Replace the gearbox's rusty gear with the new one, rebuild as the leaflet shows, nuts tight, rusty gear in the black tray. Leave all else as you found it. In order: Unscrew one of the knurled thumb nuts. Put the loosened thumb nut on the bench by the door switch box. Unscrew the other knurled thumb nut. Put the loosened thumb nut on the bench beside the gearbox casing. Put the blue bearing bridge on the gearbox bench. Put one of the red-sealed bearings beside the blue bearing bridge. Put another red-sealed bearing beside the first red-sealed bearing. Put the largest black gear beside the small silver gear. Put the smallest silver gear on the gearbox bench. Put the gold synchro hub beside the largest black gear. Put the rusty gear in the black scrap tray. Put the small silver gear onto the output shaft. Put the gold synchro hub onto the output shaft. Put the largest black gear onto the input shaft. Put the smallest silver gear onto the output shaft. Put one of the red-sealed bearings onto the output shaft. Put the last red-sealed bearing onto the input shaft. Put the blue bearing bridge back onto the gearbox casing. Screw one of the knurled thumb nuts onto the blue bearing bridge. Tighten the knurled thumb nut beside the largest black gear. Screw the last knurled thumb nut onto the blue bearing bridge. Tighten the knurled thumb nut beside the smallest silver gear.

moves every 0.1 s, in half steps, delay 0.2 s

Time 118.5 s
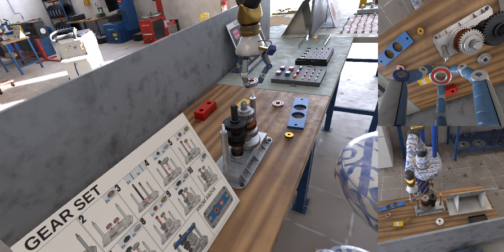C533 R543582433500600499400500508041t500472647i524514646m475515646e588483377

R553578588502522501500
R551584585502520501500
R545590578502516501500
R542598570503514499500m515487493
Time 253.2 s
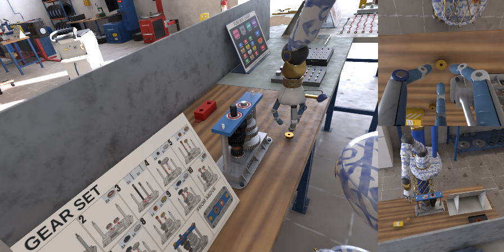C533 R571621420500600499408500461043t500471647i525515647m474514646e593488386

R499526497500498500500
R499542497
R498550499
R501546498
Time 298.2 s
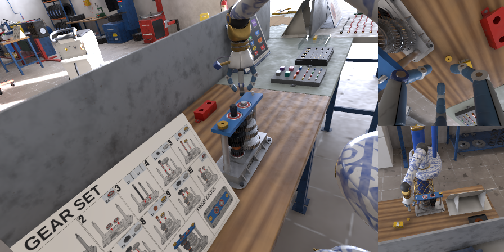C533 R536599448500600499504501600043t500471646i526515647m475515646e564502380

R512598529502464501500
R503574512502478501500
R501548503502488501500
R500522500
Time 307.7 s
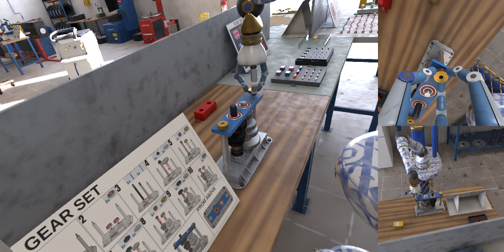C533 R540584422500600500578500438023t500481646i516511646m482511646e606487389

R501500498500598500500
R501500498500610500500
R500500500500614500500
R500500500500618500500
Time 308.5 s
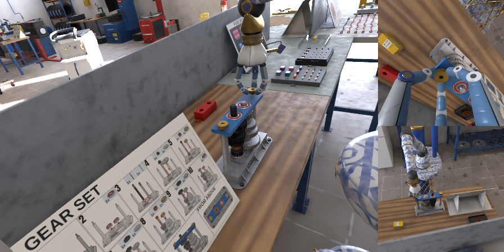C533 R540584422499600500435499424024t500481646i516511646m483511646e598482380

R499500502500616500500t499516492
R499500502500616500500t499515492m518491491
R499500502500614500500t499515492
R499500502500616500500t499515492m517491491
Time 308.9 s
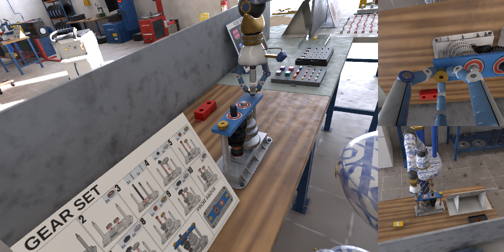C533 R540584422499600500401499488024t500481646i517511646m483512646e594481376

R499498502500616500500t499515492
R501498503500618500500t499516492e488500488
R501500503500618500500t499516492
R502500501500616500500t499516492
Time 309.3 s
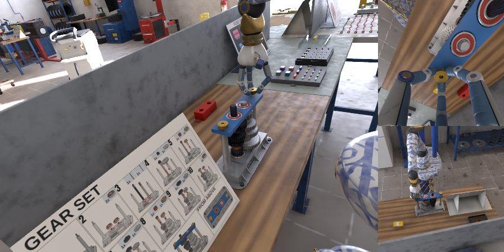C533 R540584421499600500426500568024t500481645i517511646m483511646e590480372

R502498501500616500500t499516492
R502498501500616500500t499516492m517490491
R502500501500616500500t499516492
R502500501500618500500t499516492
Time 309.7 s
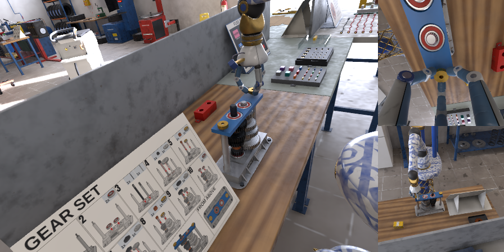C533 R540584421500600500501500600024t500481645i517511646m483512646e587480369

R502498501500618500500t499516492
R502498501500618500500t499516492i479489488
R502498501500618500500t499516492
R502498501500616500500t499516492
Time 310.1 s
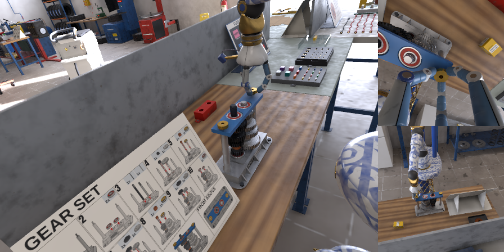C533 R540584422499600500577501564024t500481646i517511646m483511646e583480366

R502498501500614500500t499516492
R502498501500616500500t499516492
R502498501500616500500t499516492e485502489
R502498501500614500500t499516492
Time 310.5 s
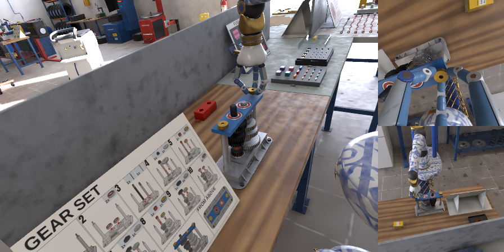C533 R540584422499600500599501484024t500481645i516511646m482511646e579481363

R501498498500610500500t499516492
R501498498500586500500t499516493
R500498500500556500500t499516493e467510475
R500498500500528500500t499516492
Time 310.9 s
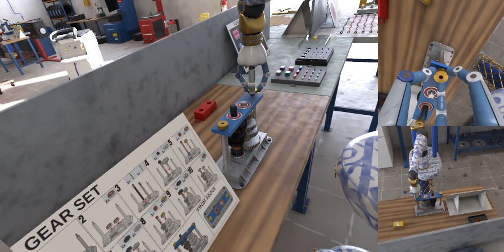C533 R540584422499600500561500421024t500481646i516511646m482511646e575481361

Rt499516492i481487489
R500498500500502500500t499515492
Rt498515492
Rt498515492m519491490
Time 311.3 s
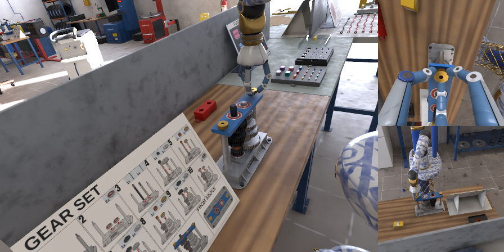C533 R540584422499600500550500413024t500481646i516511646m482511646e572483358

R500498500500498500500t499512495i485490492m514493494
R500498500500494500500t500504498i495497497m505497498e494502493
R500496500500488500500t500499500i501500500m499500500e491502490
R501496498500474500500t500499500i501500500m499501500
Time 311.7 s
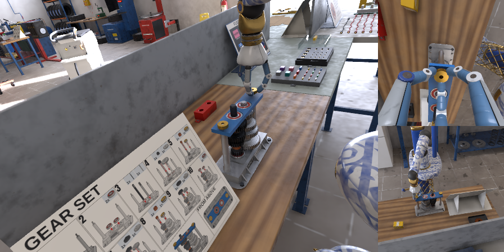C533 R540584422499600500553500415025t500480646i517512646m482511647e571483358

R500496500500458500500t500498500i501500500m499501500
R500498500501430498500t500498500i502501500m498502500
R500498500501404498500t500497500i503502500m497502500
R500498500500388500500i503501500
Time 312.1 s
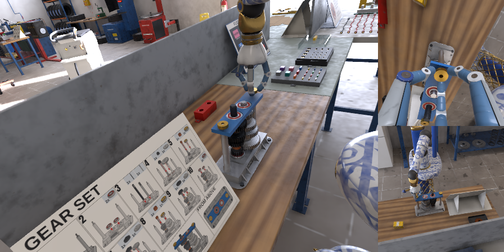C533 R540584422500600500576500435029t500478646i518513647m480512647e572482358

R502500501500386500500t500498500i503501500
R502500501500386500500t500498500i502500500m499500500
R500500500500384500500
R500500500500384500500i501499500
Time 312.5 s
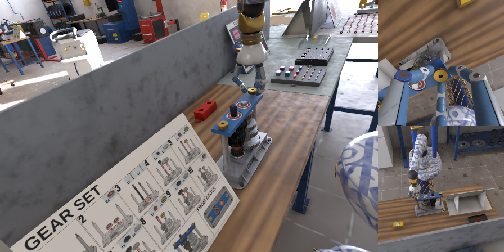C533 R540584422500600500599500511035t500475646i522514647m478514647e577481361

R500498500500384500500t500499500
R500498500500382500500
R500500500500384500500
R500500500498384499500
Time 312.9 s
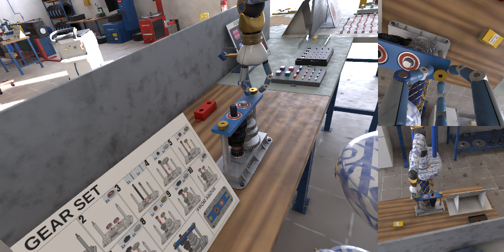C533 R540583422500600501557500582036t500474646i522513647m477513647e581480364

R500500500498386499500
R500500500500384500500
R500500500500384500500
R502498501500384500500
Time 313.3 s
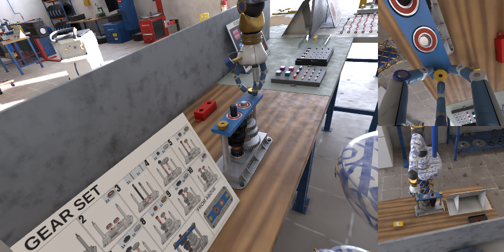C533 R540584422500600500476500597036t500474646i522513647m477513647e584480367

R500500500500384500500
R501500498500386500500
R500500500501386498500
R500500500501384498500
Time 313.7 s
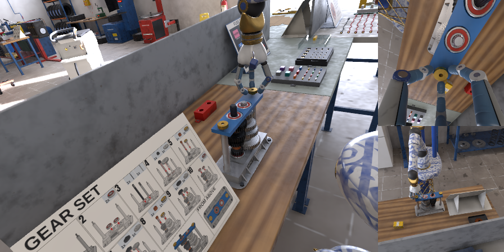C533 R540583422499600500411499546036t500474646i522513647m477513647e588480370

R500500500500384500500
R500500500500384500500
R500498500500384500500
R500500500500384500500
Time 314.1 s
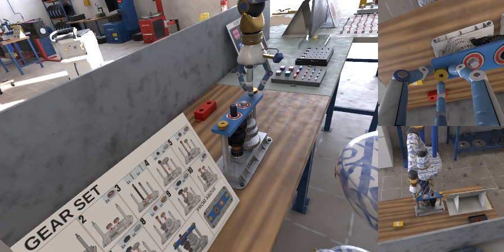C533 R540583422499600500407500464037t500474646i522513647m477513647e591480373

R500500500500384500500
R500500500501384498500
R501498498501386498500
R501500498500386500500
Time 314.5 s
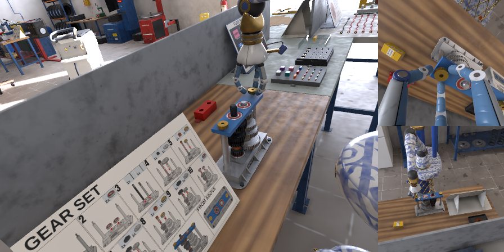C533 R540583422500600500465500406037t500474646i522513647m477513647e595481377

R502500501500384500500
R500502500500386500500e524512525
R500502500500390500500
R500502500500416500500
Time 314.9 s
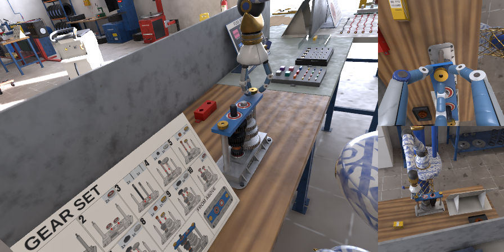C533 R540583422500600500547500412037t500474646i522513647m477513647e599482381

R500502500500444500500e520512524
R500502500500472500500
hold
hold
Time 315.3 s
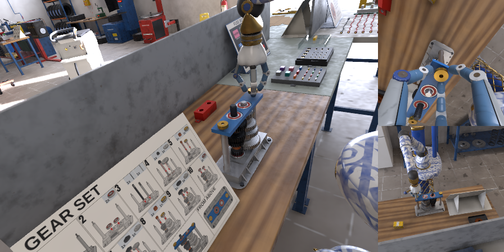C533 R540584422500600500581500441037t500474646i522513647m477513647e603485385

Rt500502500i498498500m503498500
Rt500504500i496497500m505497500
Ri496497500
Rt500504501i495498500m505497500
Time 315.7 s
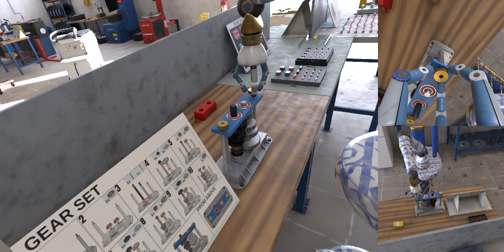C533 R540584422500600500581500442032t500476646i521512647m479512647e603485385

Rt500504501i495498500m501499500
Rt500505500i500500499
Rt500505497i492496496m509495496
Rt500511494i484491491m517490491
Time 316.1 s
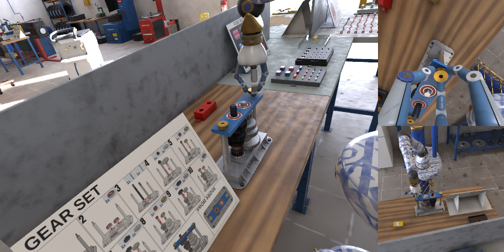C533 R540584422500600500581500441027t500479647i519511647m481511647e603485385

R500500500500502500500t500515492i478488488m523487487
R500500500500518500500m521487487e508506508
R500498500500540500500
R500498500500572500500m520488488
R500498500500598500500i480489489
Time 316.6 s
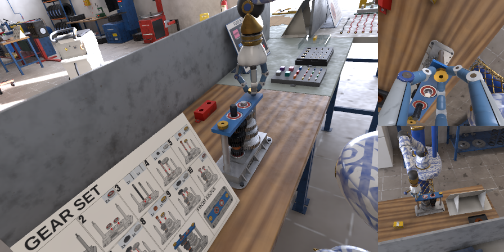C533 R540584422500600500575500434024t500480646i517509646m483510646e604485386

R500498500500612500500
R500498500500614500500
R500498500500616500500
R500498500500616500500
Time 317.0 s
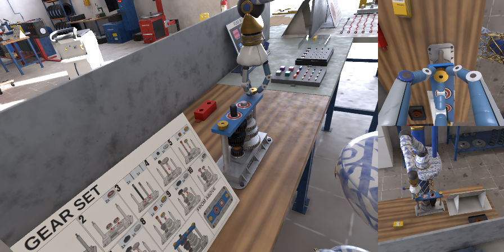C533 R540584422500600500504500400024t500480646i517509646m483510646e600483381

R500498500500616500500
R500498500500618500500
R500498500500616500500
R500498500500616500500
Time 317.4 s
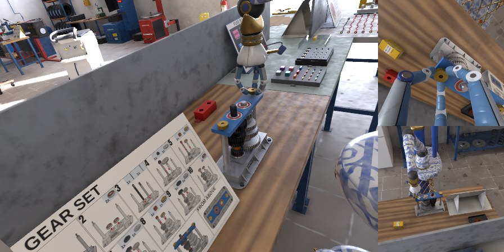C533 R540584422500600500435500424024t500480646i517509646m483510646e595481377

R500498500500616500500
R500498500500616500500
R500498500500616500500
R500498500500616500500
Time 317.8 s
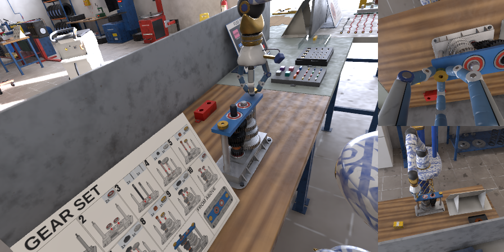C533 R540584422500600500400500499024t500480646i517509646m483510646e591480373

R502498501500616500500
R502498501500616500500
R500498500500616500500
R500498500500616500500
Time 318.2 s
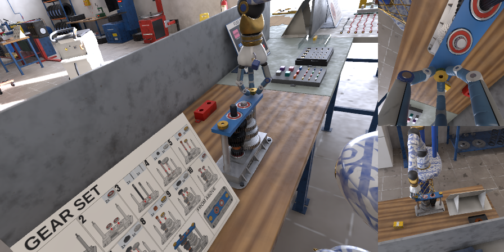C533 R540584422500600500433500575024t500480646i517509646m483510646e587480370

R500498500502616501500
R500498500502616501500
R502498501500618500500
R502498501500616500500
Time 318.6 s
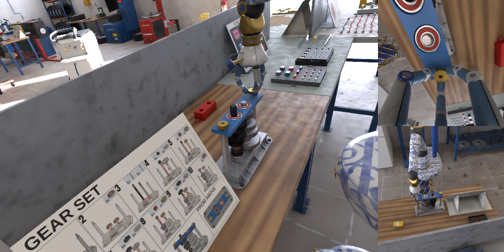C533 R540584422500600500512500599024t500480646i517509646m483510646e584480367

R500498500500616500500
R500496500500618500500
R500496500500616500500
R500498500502616501500
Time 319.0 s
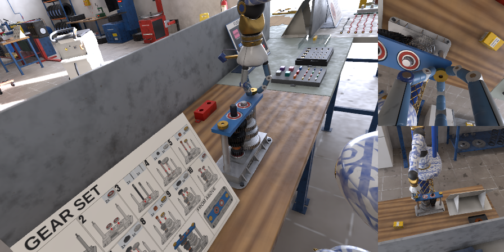C533 R540584422500600500583500556024t500480646i517509646m483510646e580481364

R500498500502616501500e488502488
R500496500500616500500
R499496502500614500500
R499496502500608500500
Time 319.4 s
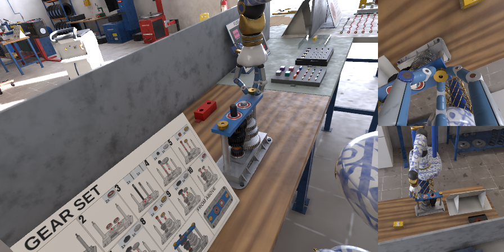C533 R540585422500600500597500474024t500480646i517509646m483510646e576481361

R500496500500586500500
R499496502500558500500e480506485
R499496502502530501500
hold
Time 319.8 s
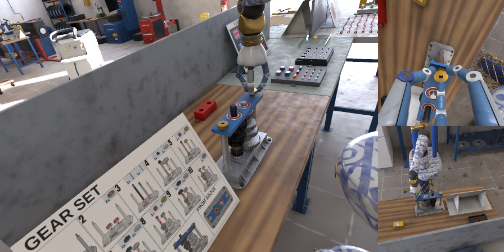C533 R540585422500600500558500418024t500480646i517510646m483510646e572483358

hold
R500496500500494500500t500511495i485492492m516492492
R500494500500488500500t500504499i495497498m506497498e495502496
R499494502500474500500t500499500i501500500m500501500
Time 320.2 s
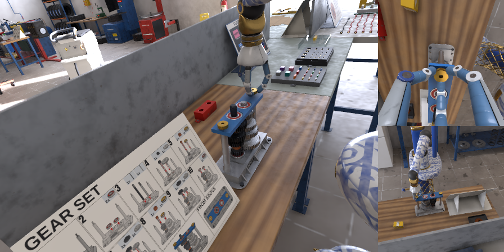C533 R540585422500600500550500414024t500480646i517510646m483510646e571483357

R500494500500456500500t500499500i501500500m499501500
R502496501500428500500t500498499i501500499m499501499
R502498501500404500500t500497499i502500499m499501499
R500500500500390500500t500496500i504501500m497502500
